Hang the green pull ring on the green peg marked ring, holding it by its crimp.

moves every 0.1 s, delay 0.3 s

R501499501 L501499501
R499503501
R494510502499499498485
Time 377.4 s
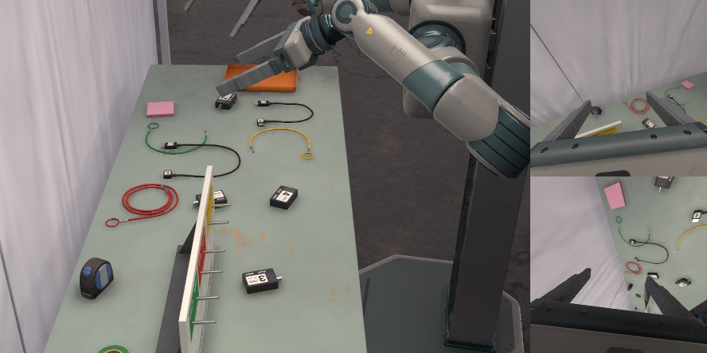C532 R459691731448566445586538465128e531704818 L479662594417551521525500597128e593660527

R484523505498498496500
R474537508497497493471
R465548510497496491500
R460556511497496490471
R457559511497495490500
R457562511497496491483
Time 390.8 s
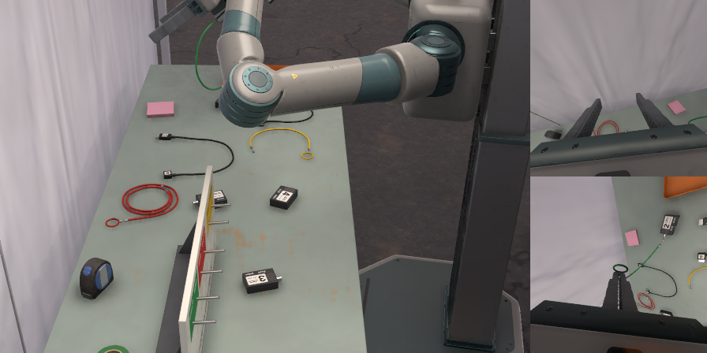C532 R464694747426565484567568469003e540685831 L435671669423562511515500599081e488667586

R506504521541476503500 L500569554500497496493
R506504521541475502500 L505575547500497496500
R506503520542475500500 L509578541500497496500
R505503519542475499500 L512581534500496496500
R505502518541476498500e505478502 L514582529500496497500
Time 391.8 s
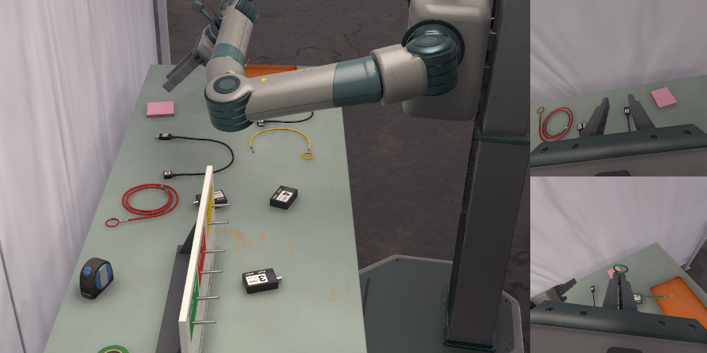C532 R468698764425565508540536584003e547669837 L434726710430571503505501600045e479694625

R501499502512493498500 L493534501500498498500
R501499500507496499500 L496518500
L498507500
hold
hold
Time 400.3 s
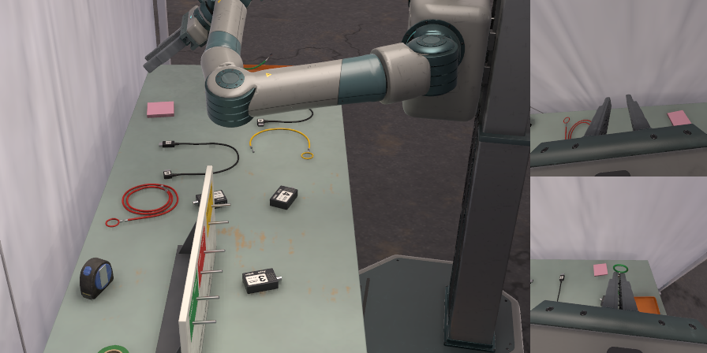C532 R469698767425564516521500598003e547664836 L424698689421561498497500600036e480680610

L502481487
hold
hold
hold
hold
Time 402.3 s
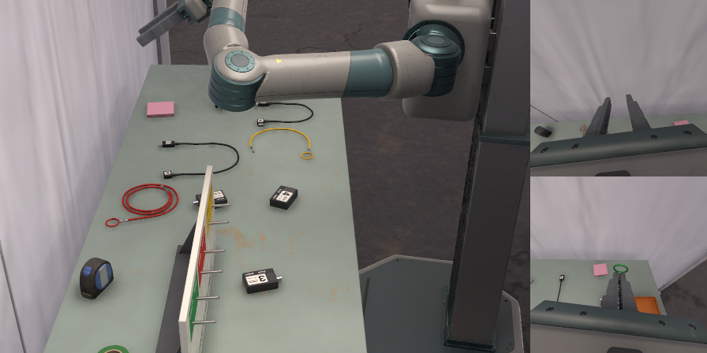C532 R469698767425564516521500598003e547664836 L424678678418557498497499600036e483667599

hold
hold
hold
hold
hold
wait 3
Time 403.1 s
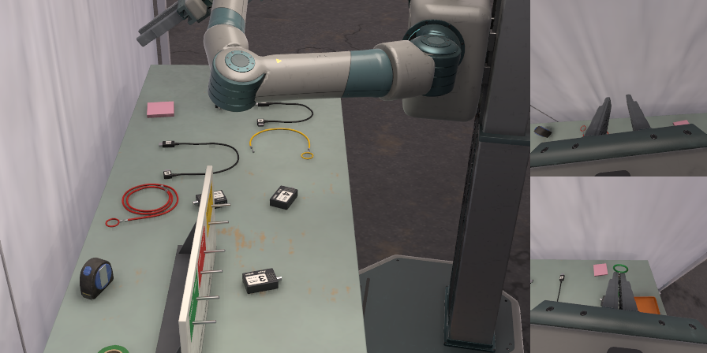C532 R469698767425564516521500598003e547664836 L424678678418557498497499600036e483667599

hold
hold
hold
hold
hold
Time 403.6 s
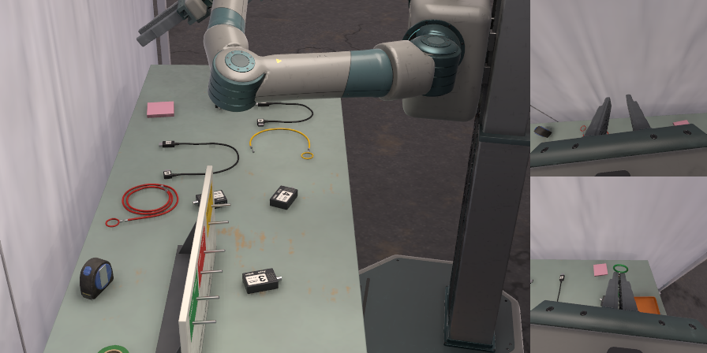C532 R469698767425564516521500598003e547664836 L424678678418557498497499600036e483667599

hold
hold
hold
hold
hold
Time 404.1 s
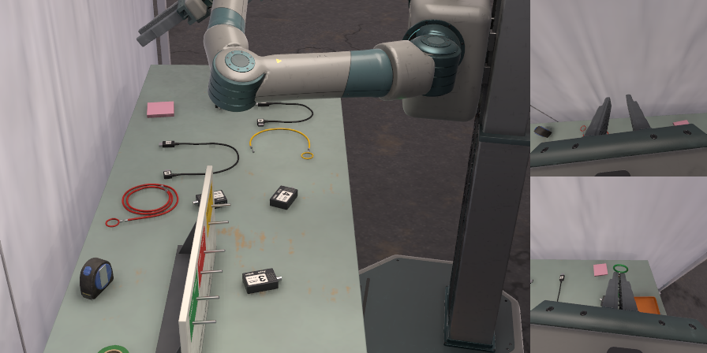C532 R469698767425564516521500598003e547664836 L424678678418557498497499600036e483667599

hold
hold
hold
hold
hold
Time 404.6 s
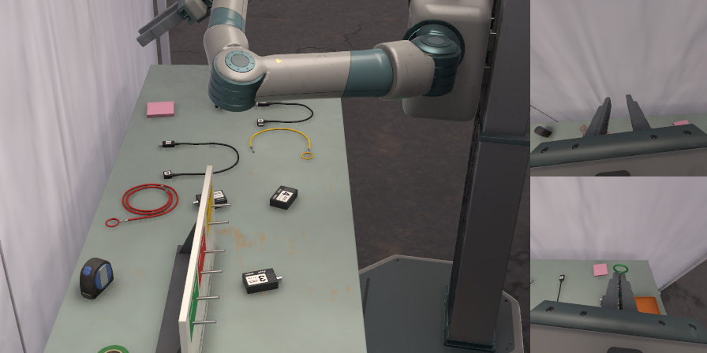C532 R469698767425564516521500598003e547664836 L424678678418557498497499600036e483667599

hold
hold
hold
hold
hold
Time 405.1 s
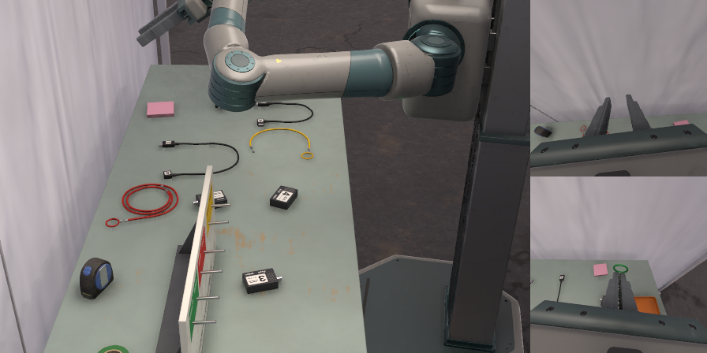C532 R469698767425564516521500598003e547664836 L424678678418557498497499600036e483667599

hold
hold
hold
hold
hold
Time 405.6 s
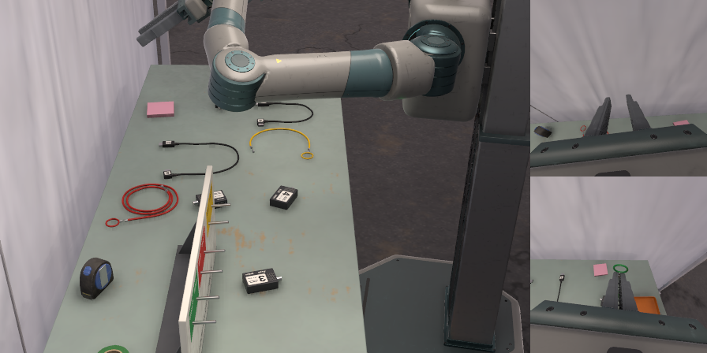C532 R469698767425564516521500598003e547664836 L424678678418557498497499600036e483667599

hold
hold
B498504500
B495510501
B493516501
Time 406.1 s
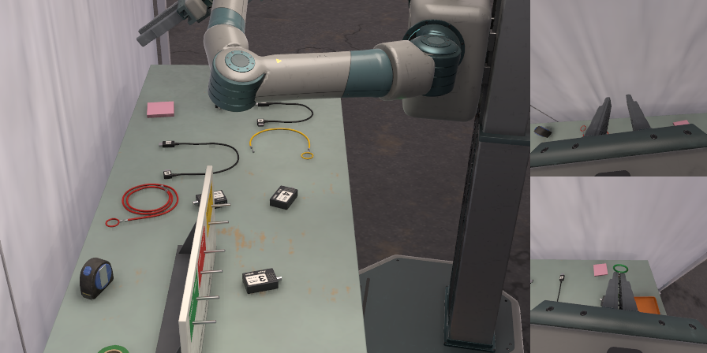C532 R469698767425564516521500598003e547664836 L424678678418557498497499600036e483667599

B490522502
B487528502
B484534503
B482539503
B480543503
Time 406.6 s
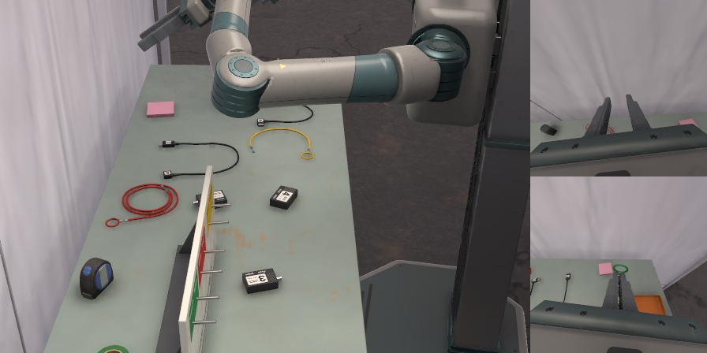C532 R470698759425564515520500598003e548663829 L426678669418557497496500600036e485667592

B478547504
B475552504
B474556504
B472559505
B471561505
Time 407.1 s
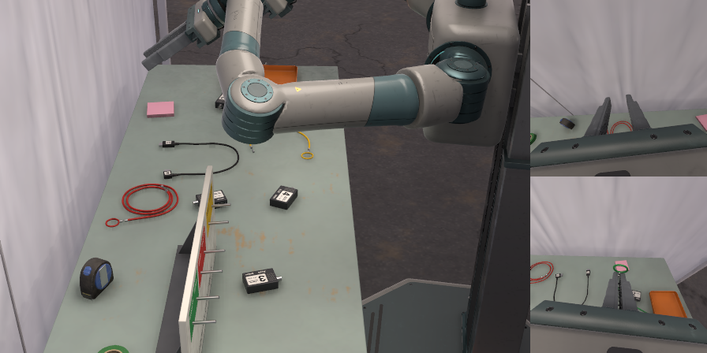C532 R475698732425564514519500598003e551663805 L432678642418557496495500600036e491667567

B470564505
B470566505
B469566505
B469566505
B469567506
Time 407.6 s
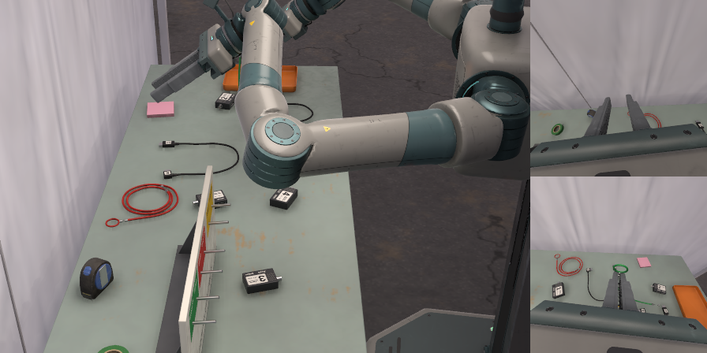C532 R483698694425564513518500598003e558663770 L441678603418557495493500600036e501667531

B469566505
B469565505
B470563505
B472560505
B473557505
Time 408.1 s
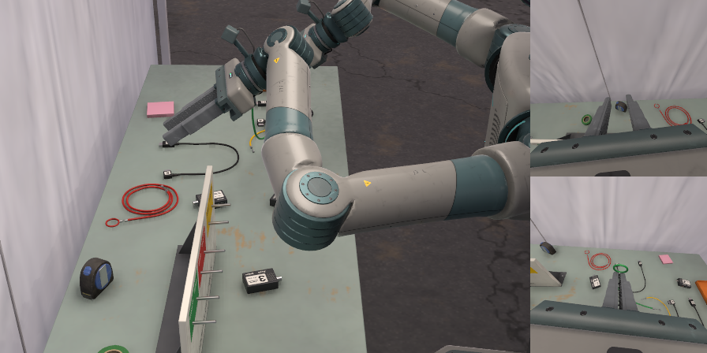C532 R491698657424564512516500599003e565664730 L451678565418557494492499600036e514667490

B475554504
B477550504
B479546504
B481541503
B483536502
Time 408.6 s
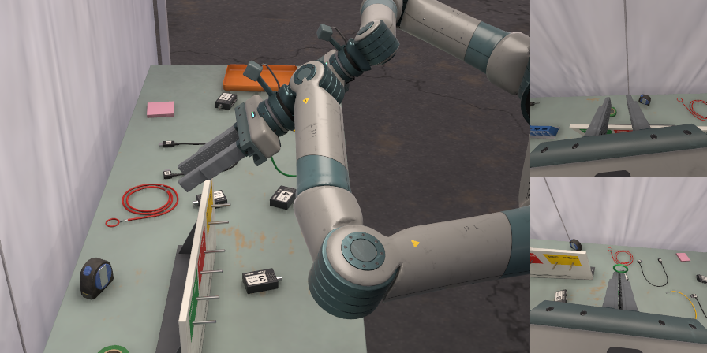C532 R500698617424564511514500599003e572664695 L462678525418557492490499599036e525667454

B485531502
B488525502
B491519502
B494513501
B497507501
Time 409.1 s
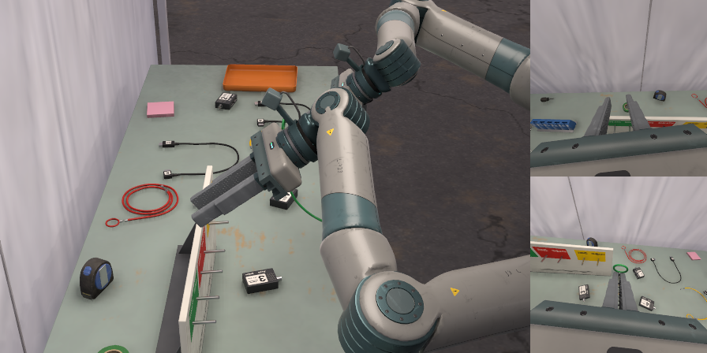C532 R506698594424564510513500599003e578664671 L469678502418557491489499599036e533667430

hold
hold
hold
hold
hold
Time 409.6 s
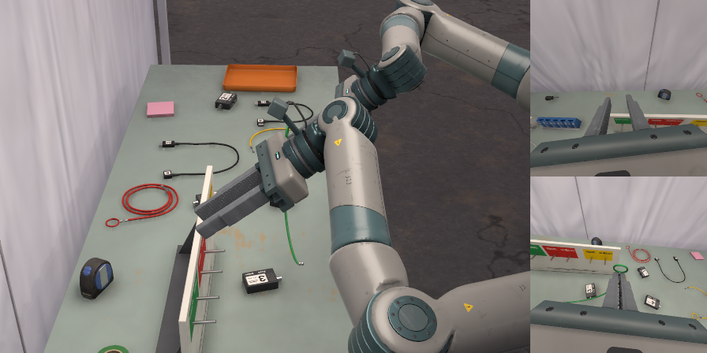C532 R507698589424564510513500599003e579664664 L470679496418557491488499599036e536667423

hold
hold
hold
hold
hold
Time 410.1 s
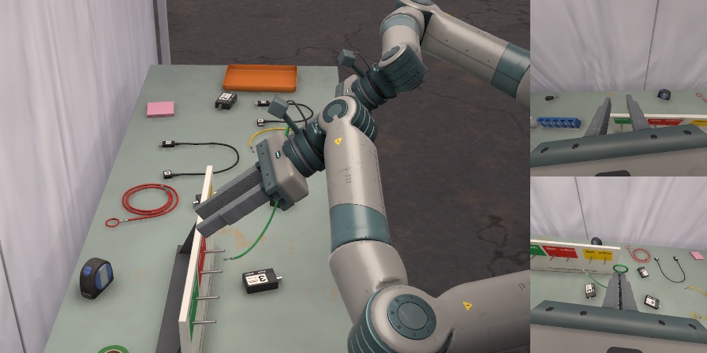C532 R507698589424564509513500599003e579664664 L470678496418557491488499599036e536667423

hold
hold
hold
hold
hold
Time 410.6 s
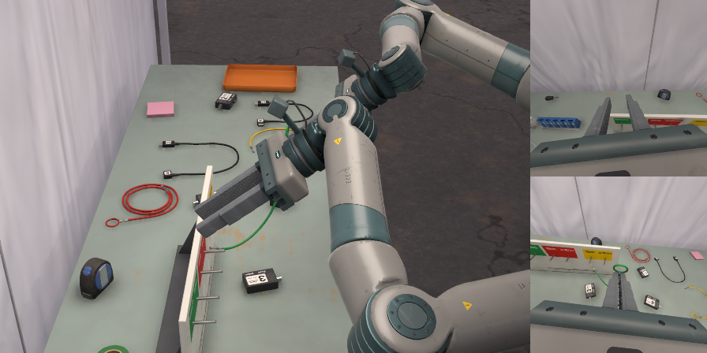C532 R507698589424564509513500599003e579664664 L470678496418557491488499599036e536667423

hold
hold
hold
hold
hold
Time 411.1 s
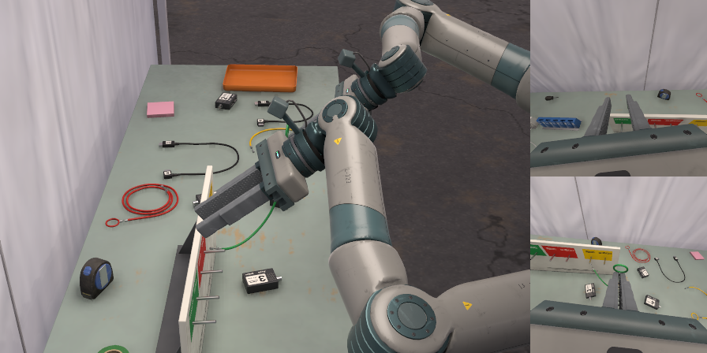C532 R507698589424564509513500599003e579664664 L470678496418557491488499599036e536667423

hold
hold
hold
hold
hold
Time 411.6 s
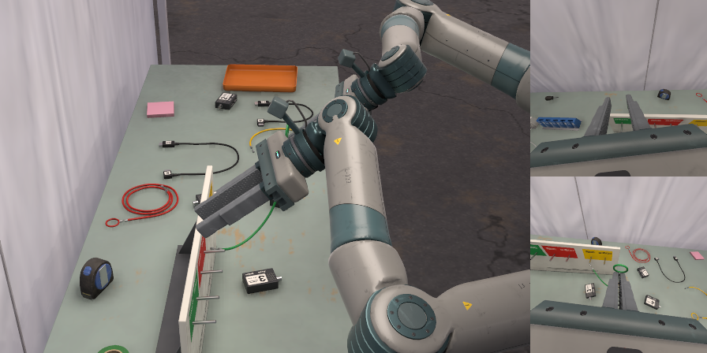C532 R507698589424564509513500599003e579664664 L470678496418557491488499599036e536667423

hold
hold
hold
hold
hold
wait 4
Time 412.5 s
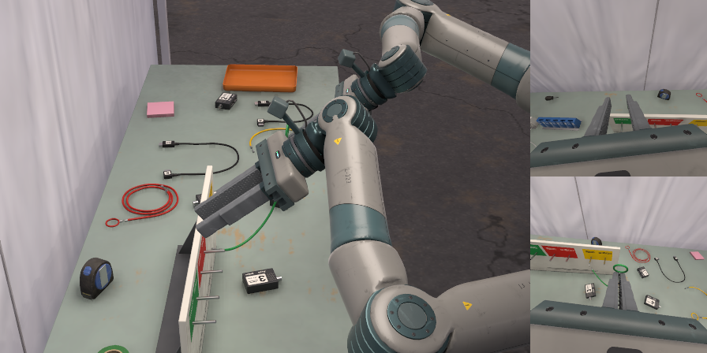C532 R507698589424564509513500599003e579664664 L470678496418557491488499599036e536667423

hold
hold
hold
hold
hold
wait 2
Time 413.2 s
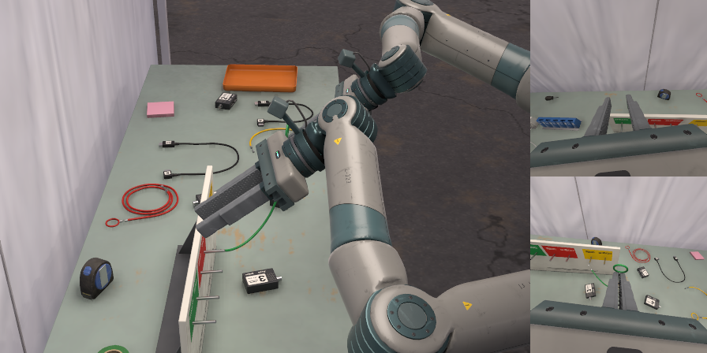C532 R507698589424564509513500599003e579664664 L470678496418557491488499599036e536667423

hold
hold
hold
hold
hold
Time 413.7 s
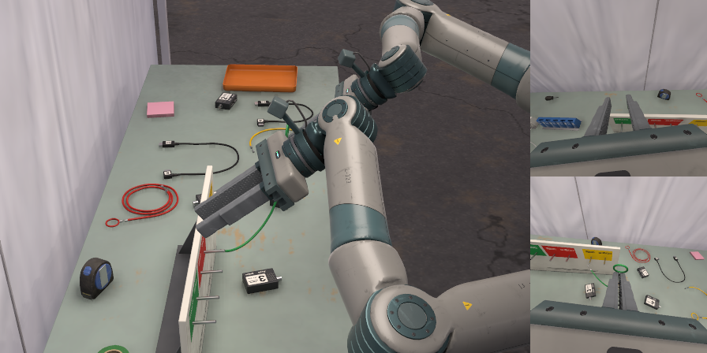C532 R507698589424564509513500599003e579664664 L470678496418557491488499599036e536667423

hold
hold
hold
hold
hold
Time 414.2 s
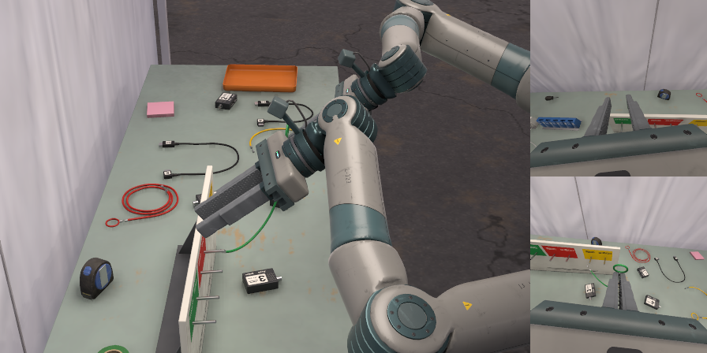C532 R507698589424564509513500599003e579664664 L470678496418557491488499599036e536667423

hold
hold
hold
hold
hold
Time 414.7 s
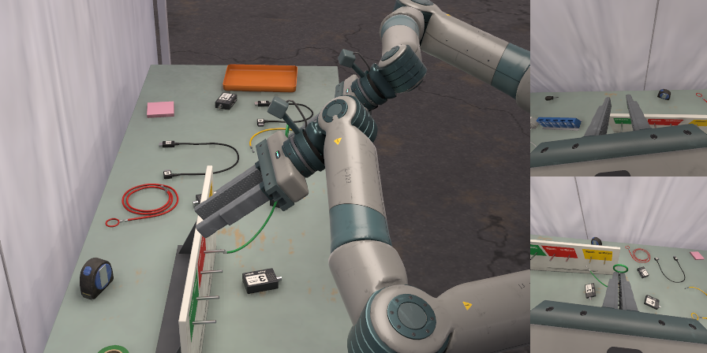C532 R507698589424564509513500599003e579664664 L470678496418557491488499599036e536667423

hold
hold
hold
hold
hold
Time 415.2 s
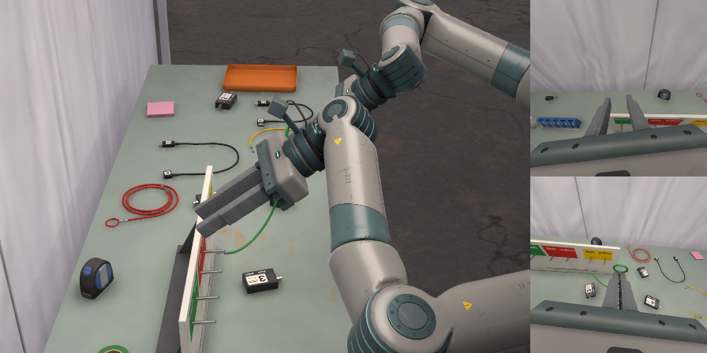C532 R507698589424564509513500599003e579664664 L470678496418557491488499599036e536667423

hold
hold
hold
hold
hold
